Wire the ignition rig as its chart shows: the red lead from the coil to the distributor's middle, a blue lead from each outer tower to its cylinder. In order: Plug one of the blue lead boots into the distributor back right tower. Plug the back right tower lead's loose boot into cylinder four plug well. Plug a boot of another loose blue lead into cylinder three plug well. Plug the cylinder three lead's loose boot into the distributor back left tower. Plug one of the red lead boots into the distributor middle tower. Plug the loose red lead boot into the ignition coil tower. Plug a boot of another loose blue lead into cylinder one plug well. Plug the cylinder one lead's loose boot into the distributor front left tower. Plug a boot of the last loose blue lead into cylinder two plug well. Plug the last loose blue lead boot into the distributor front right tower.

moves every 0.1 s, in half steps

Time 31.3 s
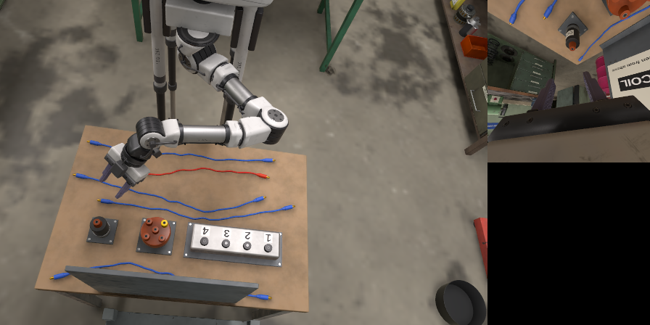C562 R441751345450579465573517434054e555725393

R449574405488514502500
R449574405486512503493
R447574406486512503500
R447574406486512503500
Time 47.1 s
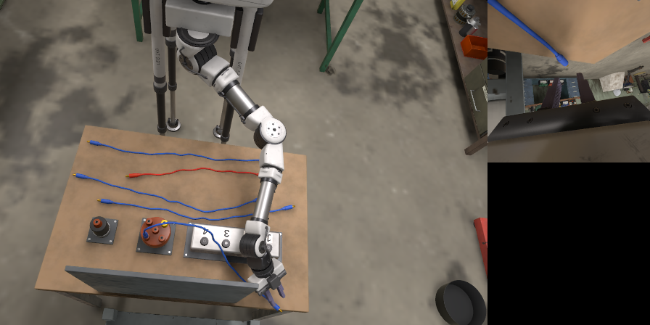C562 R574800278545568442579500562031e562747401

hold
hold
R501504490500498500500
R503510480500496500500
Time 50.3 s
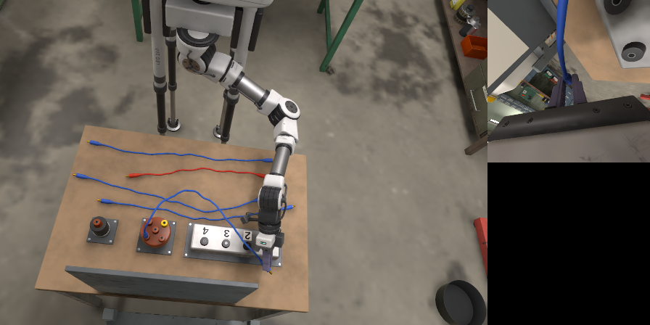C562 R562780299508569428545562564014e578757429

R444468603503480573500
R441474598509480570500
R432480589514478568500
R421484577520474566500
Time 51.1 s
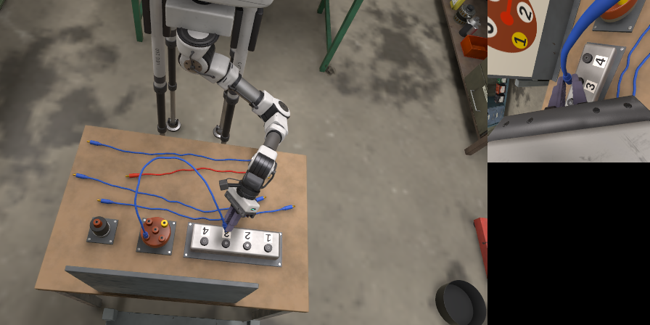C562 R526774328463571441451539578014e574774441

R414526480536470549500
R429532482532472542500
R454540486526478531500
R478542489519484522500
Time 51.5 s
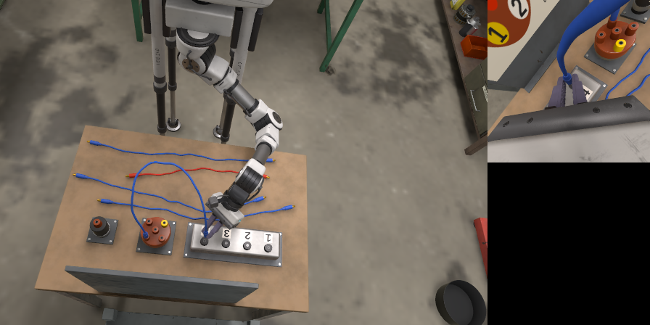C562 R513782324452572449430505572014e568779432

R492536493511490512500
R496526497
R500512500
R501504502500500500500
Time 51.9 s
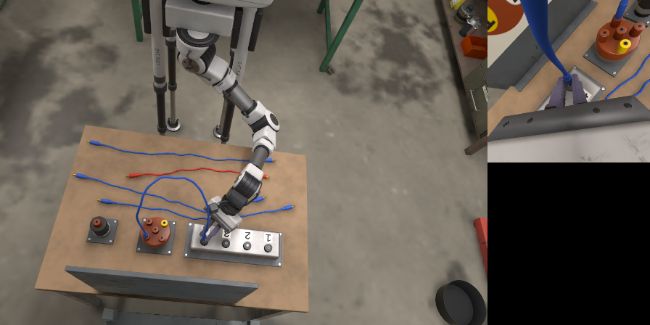C562 R513786324452572450428500569014e566782432

R500500500
hold
hold
hold
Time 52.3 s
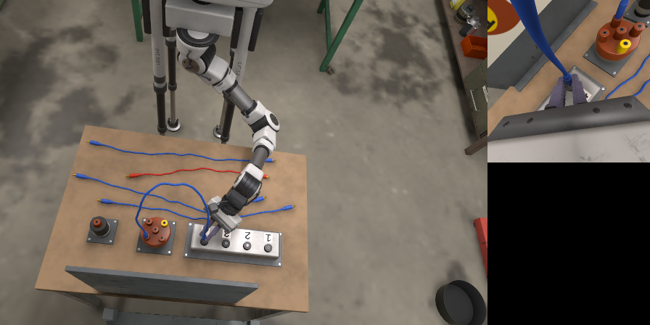C562 R513786324451572450428500569014e566782432

hold
hold
R504504500
R509510500
R506512499
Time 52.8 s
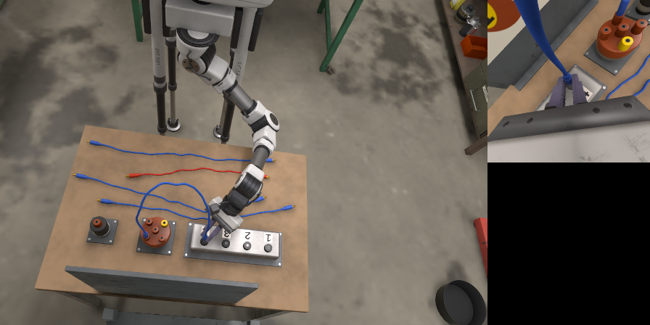C562 R514787324451572450428500570014e566783433

R502512499
R500512500
R500514500
R500514500e501500506
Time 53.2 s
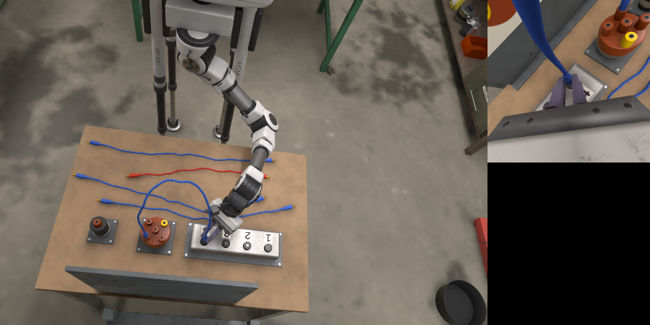C562 R514790324451572450428500570014e565784433

R500514500
R501510502
hold
hold
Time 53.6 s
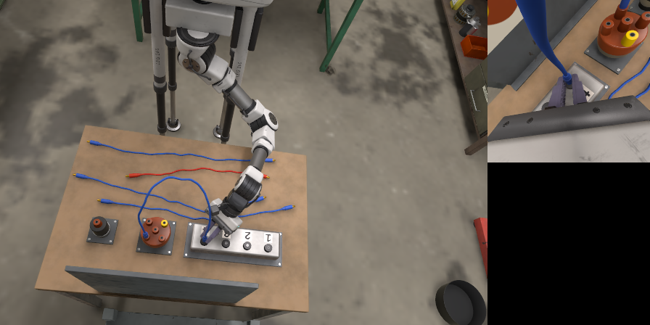C562 R514791324451571449428500570014e565784434

R501518502504500498500
R501528502505500497500
R501528502
R501530502507500496500
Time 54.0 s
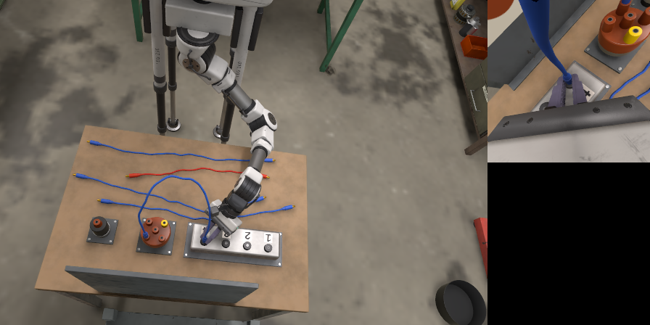C562 R514793324451571449428500569014e565785435

R501526502
R501530502
R501532502508500493500
hold
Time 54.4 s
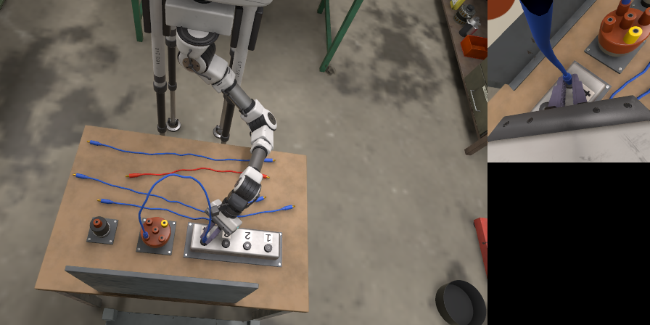C562 R514793324451570448428501569014e564786435

hold
R501520502507500496500
R501510502
R501502502505502497500
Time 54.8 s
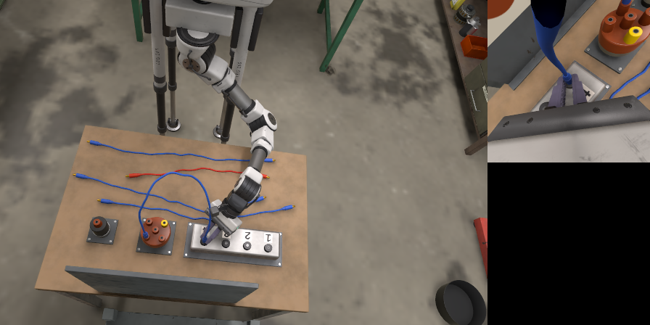C562 R514793323451571449428500569014e565785435

R501496502
R501494502
hold
hold
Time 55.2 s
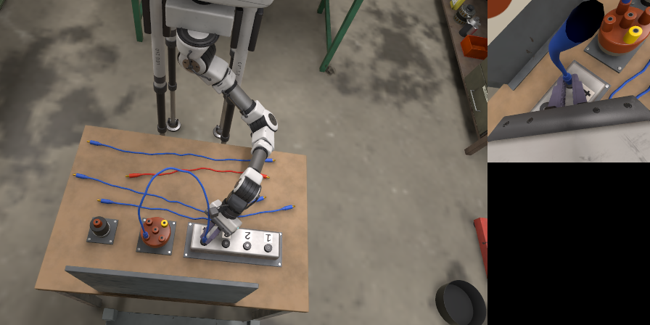C562 R514793323451572450428500570014e565784434

hold
R500498500
hold
hold
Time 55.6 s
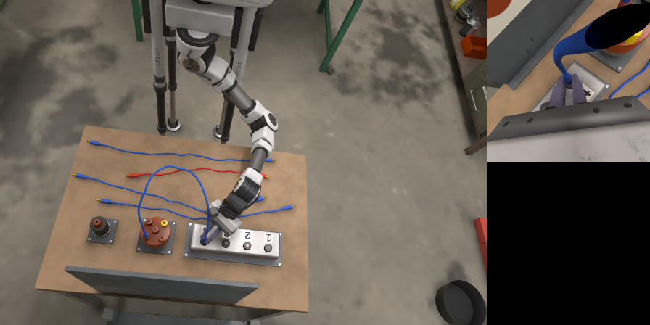C562 R514793323451572450428500570014e565784434

hold
R500500500
hold
hold
hold
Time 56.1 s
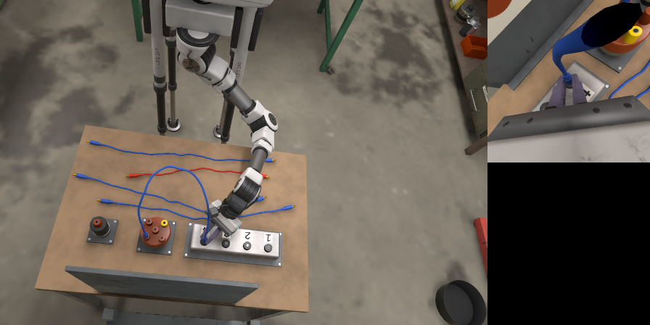C562 R514793323451572450428500570014e565784434

hold
R500500500500500500510
R500500500500500500508
hold
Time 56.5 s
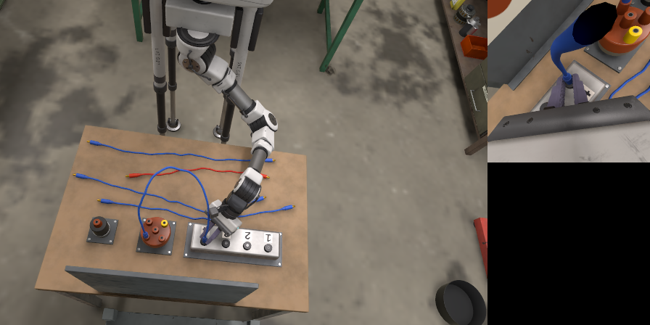C562 R513793323451572450428500570016e565784434

hold
hold
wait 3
R507488508
R518474517498498496500
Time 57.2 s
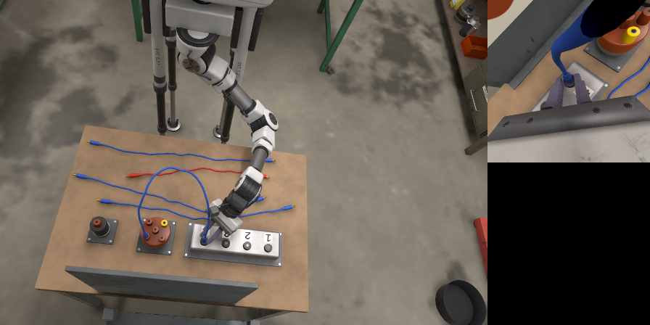C562 R515792324452572450428500570022e565784434

R535460531495498482500
R550456541494496464500
R570462549496496446500
R587474551500498434503
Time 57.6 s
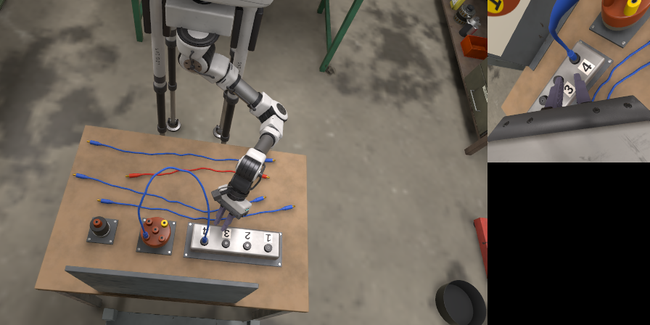C562 R525784332472580446429521567022e573776440

R602494554509502429500
R612508555519504430500
R620514558528506435500
R627516558536508440500
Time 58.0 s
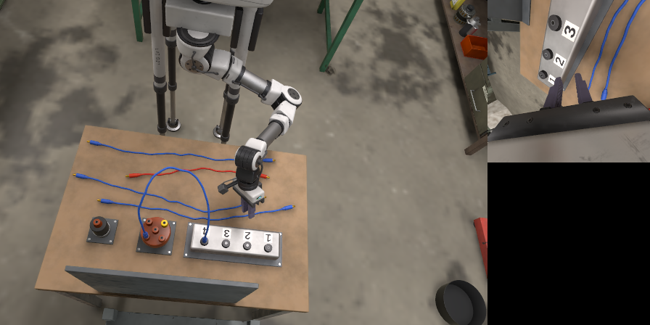C562 R552785346519589459452545575025e582760446

R628516560543508445500
R626516561550508450500e521418509
R617524557557508458500e513418491
R605534550559504466500e506408474
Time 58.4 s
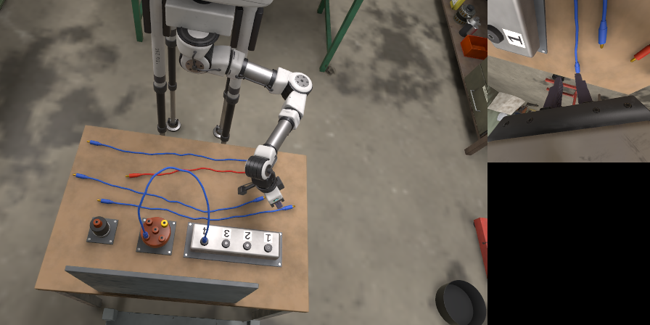C562 R578790358549587491471526592025e586743447

R576544536555502475500e497410452
R551546522546500484500
R526540511530498493500
R514530504517498498500
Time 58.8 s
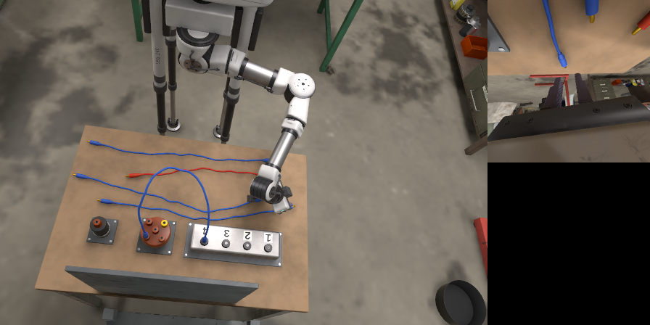C562 R588798362558580515472502596025e585732438

R505516502506500499500
hold
hold
R505506497
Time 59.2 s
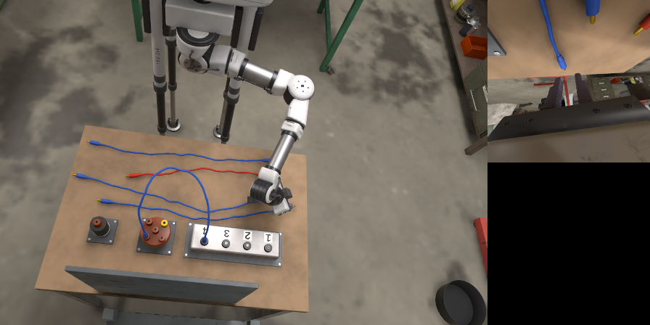C562 R589800363558579517472500596025e584733436

R514514492
R516530491
R512542493e495480482
R507540496
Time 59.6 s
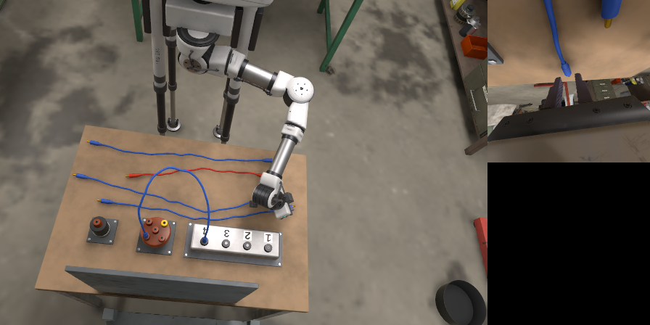C562 R592807361558579517472500596025e584733434

R502530499
R498524501
R499516498
hold
